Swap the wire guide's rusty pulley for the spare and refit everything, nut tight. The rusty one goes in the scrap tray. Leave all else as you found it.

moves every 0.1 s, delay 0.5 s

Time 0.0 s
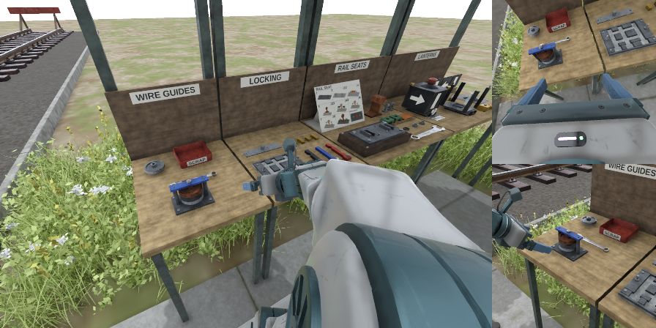C537 R512610370465565568593513535110e515528254

hold
B505500500
B518500500
B534500500
B547500500
B553500500
B552500500
B545500499
B532500499
B514500500
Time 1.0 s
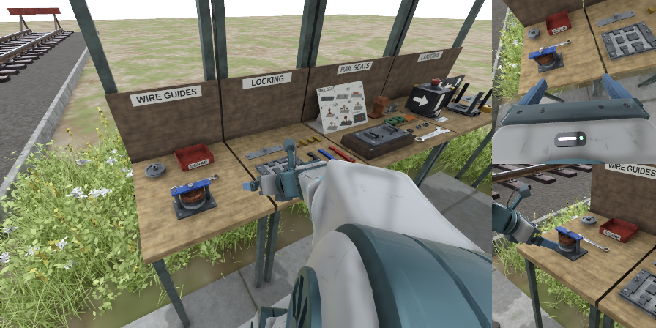C537 R511609370465565568593513535110e516528252

hold
hold
R490504503497494498500 B501500500
R478509508494488495500
R467513512492482492500
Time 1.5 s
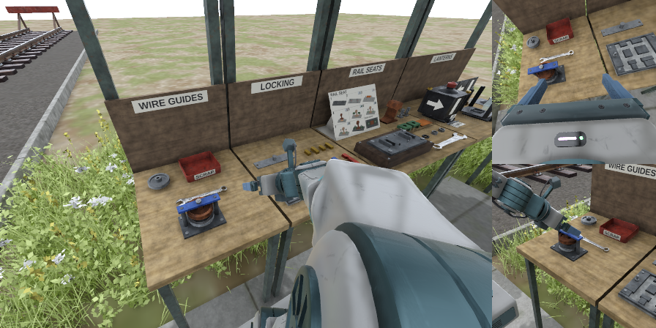C537 R512610370466565568593513535110e516528253

R460515512490478491460
R456517513489475489460
R455518515489474487460
R456517514490474486460
R457517514491475484463
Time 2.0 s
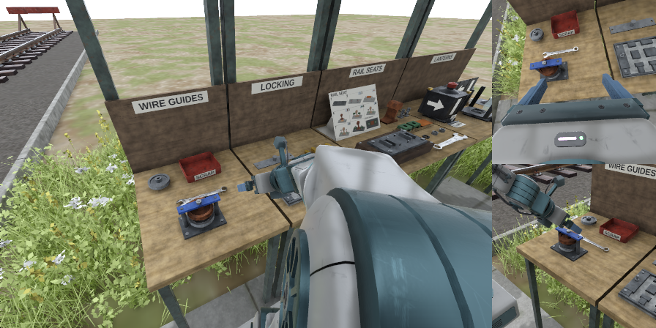C537 R506612372461570560589511545110e515527258

R457519515492475483500
R457520516493474482500
R458520517494474481500
R460521517496475481500
R464521516498479483500
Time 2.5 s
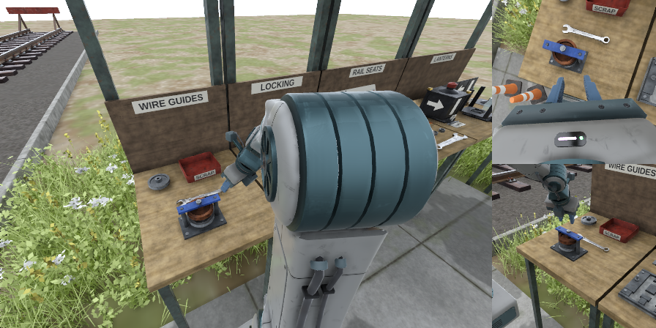C537 R483621379460588525562506579031e514526284

R471520513500483485500
R482516508501489490500
R492512504501494494500
R498506502
hold
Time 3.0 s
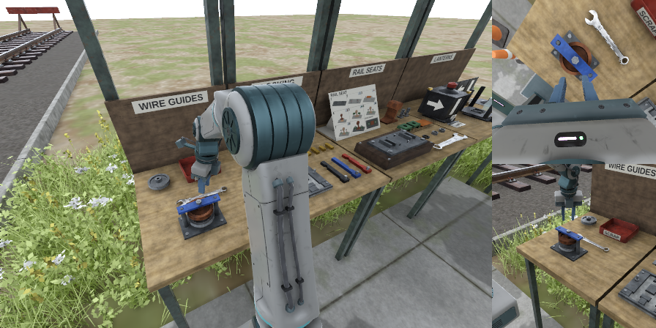C537 R461632388486599501521502598031e505533313

R501500500500500500500
R501500500
hold
hold
hold
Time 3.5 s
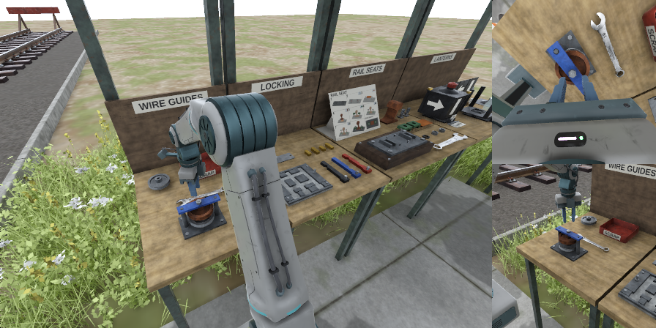C537 R454639391500600500506500600031e495539323

R502509497500499500500
R503518496
R502523497500499500500
R500523499
R500519499
R500513500
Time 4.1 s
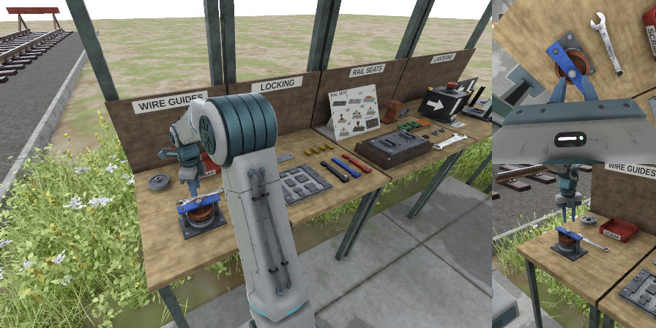C537 R454639391500600500506500600031e495539323

R500507500
hold
hold
R500499500500500500469
R500500500
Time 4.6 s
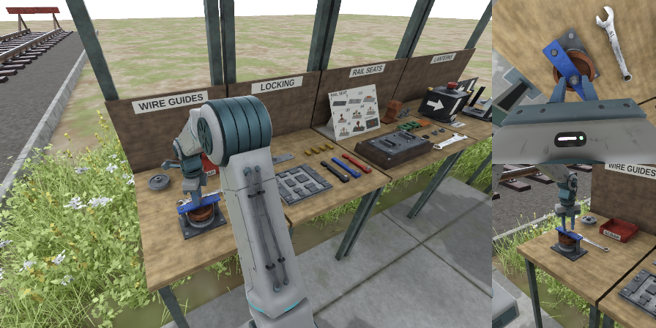C537 R455650390500600500505500600031e494542326

hold
hold
hold
hold
R500500500500494500500
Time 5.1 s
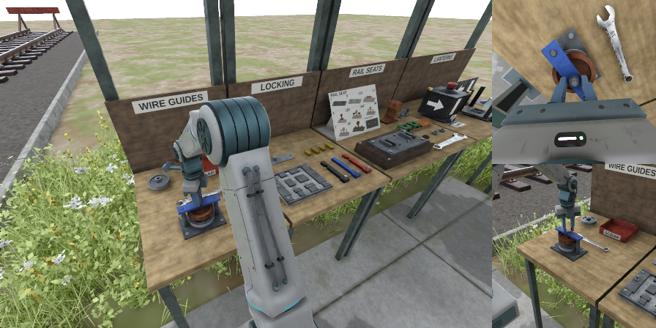C537 R455651390500600500505500600018e493542327

R500500500500487500500
R500500500500478500500
R500500500500469500500
R500500500500457500500
R500500500500448499500
R500500501500444499500e514503509
R500500501500444499500
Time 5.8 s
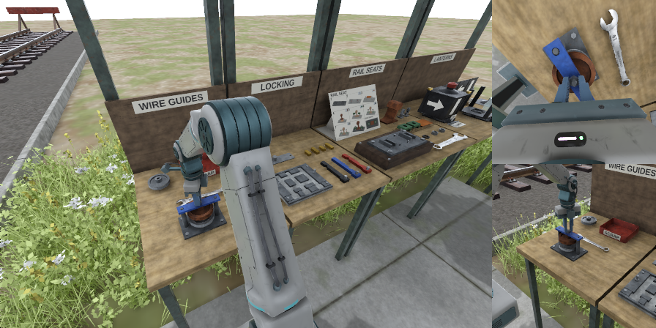C537 R454651390500600500493500600018e494542327

R500500501500443499500
R500500501501443499500
R499501502501443499500e516505511
R499501502501443499500
R499501502500443499500
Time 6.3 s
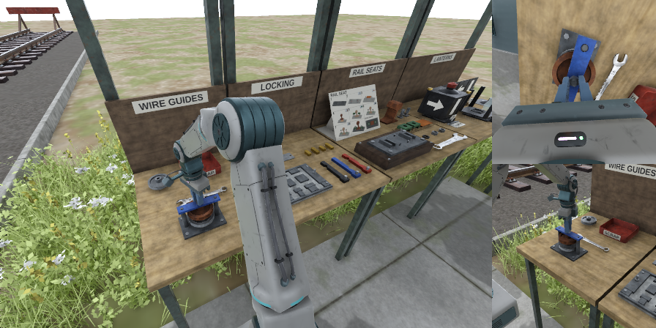C537 R455651389500600500419500559018e499543330

R498501502500443499500
R498501502500443500500
R498501501500443500500e517510512
R498501501500443500500
R497501501500443500500
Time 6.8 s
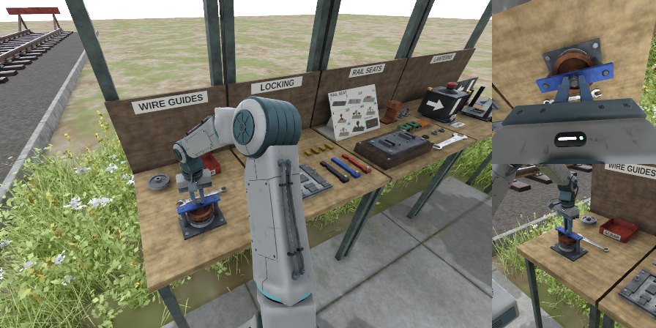C537 R455651389500600500408500460018e507545335

R497502500500443500500
R497502500500443500500e516513514
R497502500500443500500
R498502499500446500500
R498502499500461500500e511513510
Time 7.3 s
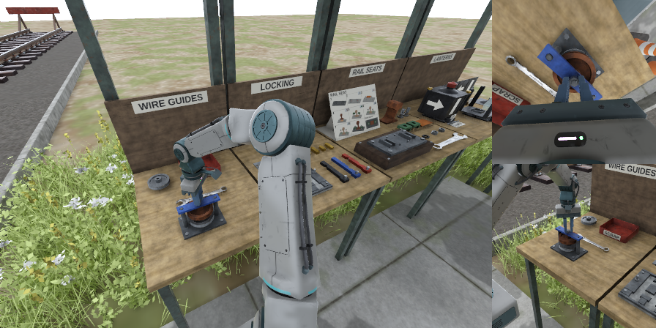C537 R455650390500600500488500401018e515549341

R498502499500478500510
R498502498500490500509
hold
hold
hold
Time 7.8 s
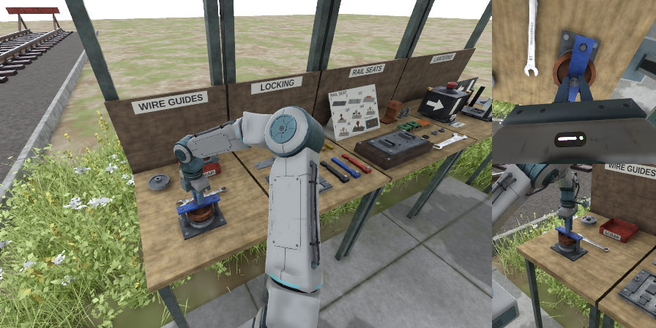C537 R455650390500600500577500436018e523555347

R501500501
hold
hold
hold
R500500500500523500500
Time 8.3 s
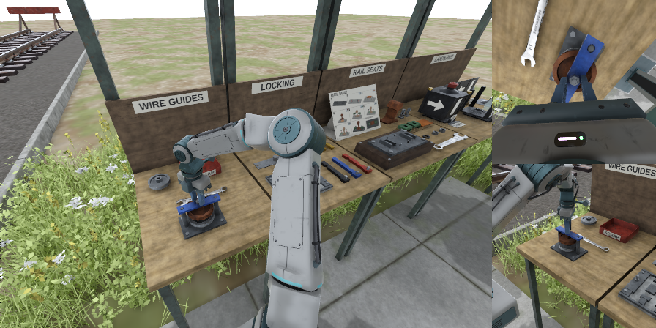C537 R454651389500600500585500447027e525557348

R500500500500546500500
R499499499500555501500
R499499499500555501500e486488489
R500500500500556501500
R500500501500556501500
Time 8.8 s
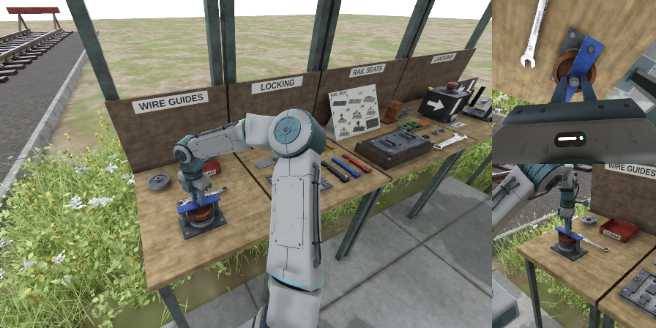C537 R455651390500600500583500444027e525557348

R500499500500555500500
R500499500500555501500
R500500500500556501500e487493491
R500500500500556501500
R500500500500556501500
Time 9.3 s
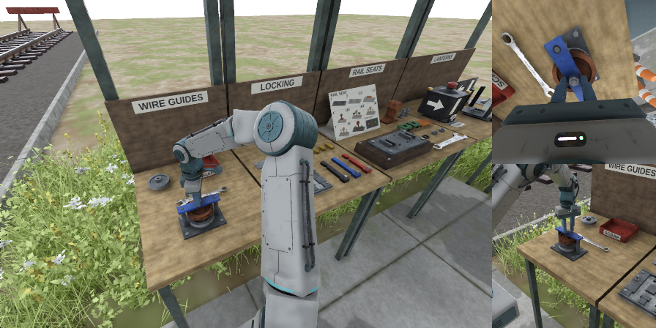C537 R455651390500600500497500400027e517551342

R500499500500555501500
R500499500500555501500
R500499500499556501500
R500500500499556501500e488497494
R500500500500556500500
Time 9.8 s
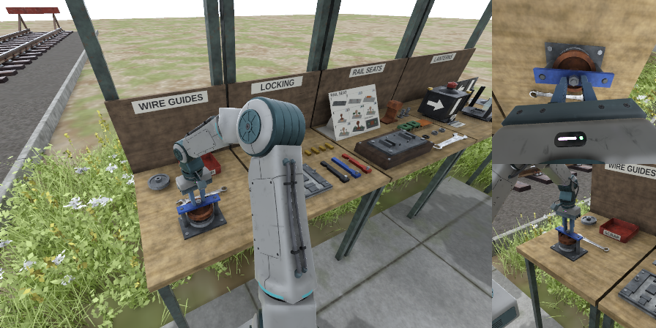C537 R455651390500600500413500450027e509546337

R500500500500555500500
R500500499500555501500
R500500500500556501500
R501500500500553501500e491499494
R500499500500538500500
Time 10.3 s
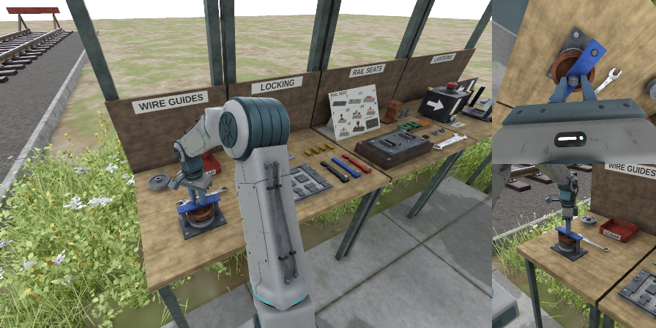C537 R455651390500600500412500548027e501543332

R501499500500522500473
R500500500500510500500
R500500500
hold
R500500500500496500500
